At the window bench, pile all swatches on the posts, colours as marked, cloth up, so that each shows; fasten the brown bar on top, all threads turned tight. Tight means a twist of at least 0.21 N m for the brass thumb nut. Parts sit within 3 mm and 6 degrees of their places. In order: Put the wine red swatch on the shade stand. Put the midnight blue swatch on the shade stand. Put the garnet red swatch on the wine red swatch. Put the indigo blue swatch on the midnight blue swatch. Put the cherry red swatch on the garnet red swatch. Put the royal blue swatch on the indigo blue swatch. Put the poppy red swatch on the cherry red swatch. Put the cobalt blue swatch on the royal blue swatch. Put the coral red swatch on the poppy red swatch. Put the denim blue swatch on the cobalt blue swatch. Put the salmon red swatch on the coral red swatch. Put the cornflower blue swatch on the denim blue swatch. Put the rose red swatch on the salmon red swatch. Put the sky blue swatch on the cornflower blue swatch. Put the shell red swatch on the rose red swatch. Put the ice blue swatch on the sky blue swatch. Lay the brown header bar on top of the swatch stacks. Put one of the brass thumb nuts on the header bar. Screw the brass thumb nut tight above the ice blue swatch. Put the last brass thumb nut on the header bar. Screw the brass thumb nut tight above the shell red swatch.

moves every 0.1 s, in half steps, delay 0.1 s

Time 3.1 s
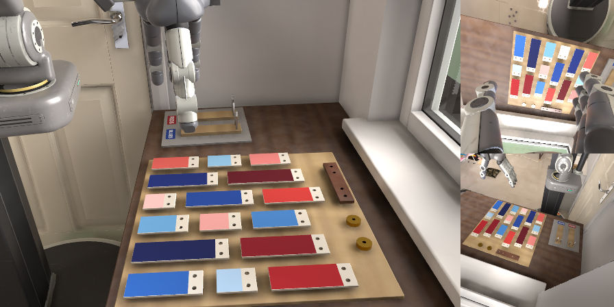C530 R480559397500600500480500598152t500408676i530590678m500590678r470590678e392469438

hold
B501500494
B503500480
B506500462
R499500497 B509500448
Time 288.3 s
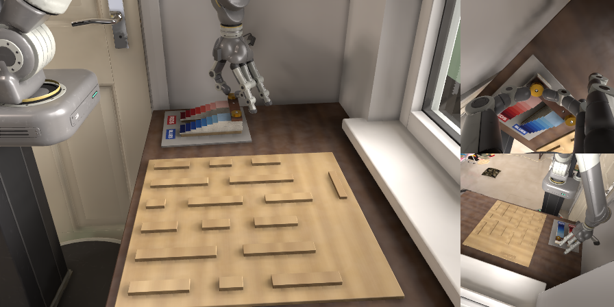C530 R500619538500600503574502433020t500476658i530605672m500519660r470600674e450488477

R499500502499422497500t500497500m500503500
R501500498501400498500
R500500500501396498500t500499500i500506496m500502500r500508495
R500500500499398497500i500508494r500514491
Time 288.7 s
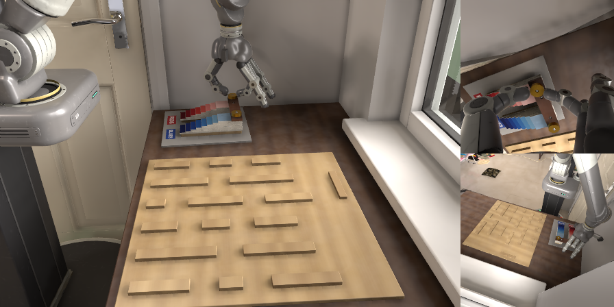C530 R500619539500600503594500467024t500475658i530609670m500522660r470604672e453490473

R500500500499398497500i500508494r500515490e520520474
R500500500500420500500t500501500i500508494r500511491
R500500500500462500500i500508493r500506495
Ri500506494r500505496
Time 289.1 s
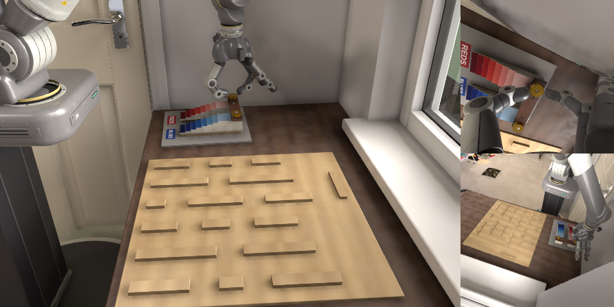C530 R500619538500600503588499547026t500474658i530618663m500523660r470618662e456494468

Ri500505496
Rr500504496
Rt500505500m500495500
R500500500500502500500
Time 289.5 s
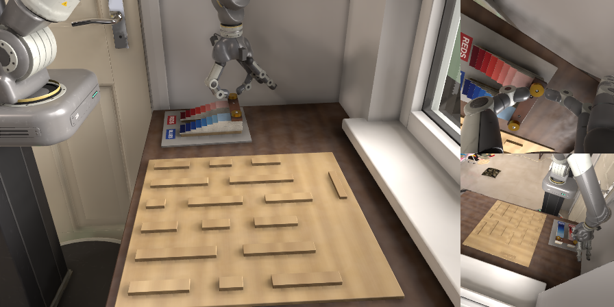C530 R500619539500600503586499551025t500475658i530621660m500523660r470622660e456494468

Rm500495500
Rt500500499m500498499
R501502498500524500500t500502498i500500499m500495497r500502498
R501502498499566502500t500504497i500496503m500491495r500498501
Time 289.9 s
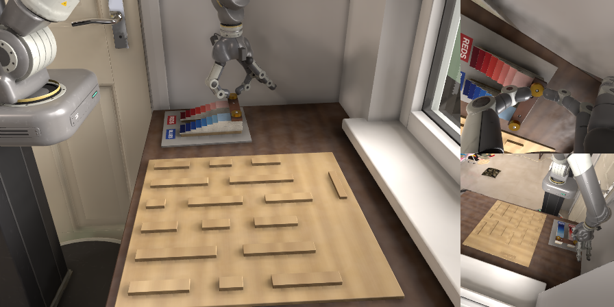C530 R500619539500600503587499550020t500477659i530622659m500520661r470620661e456494468

R500500500501594503500t500506497i500493506m500490495r500495504
R500500500501602503500t500507497i500494505r500494505e485486521
R500500500499604502500i500495504r500496503
R500500500499604502500i500495503m500490495r500497502
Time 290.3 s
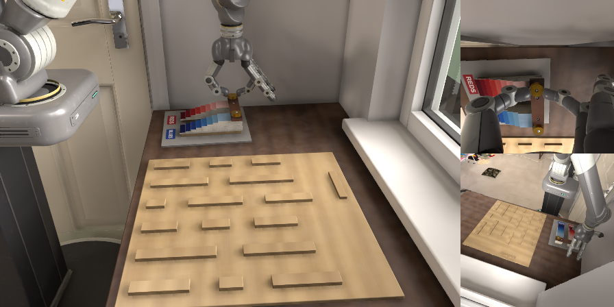C530 R500619538500600503599500490020t500477658i530614666m500520660r470613667e453491472

R500500500499590502500r500497502
R500500500500550500500
R500500500500514500500i500502498r500497502
hold
